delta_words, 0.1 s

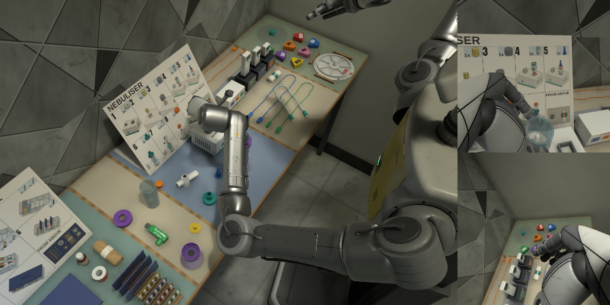R 282 610 990, -75 63 23, 52 33 79, 104, tips 9 -10 133, 25 112 135, 7 113 135, -11 113 131. L -45 903 847, 34 79 52, 84 0 -54, 22, tips 14 -22 134, 17 -72 135, 7 -48 69, -11 -45 62. Base. Camera 1915, 2 81 59, 100 -2 0

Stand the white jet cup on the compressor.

R near 1 tipaway 0 L right 25 down 1 away 43 cw 2 close 15t502473493i504526491m500499499r500499499 B500500500
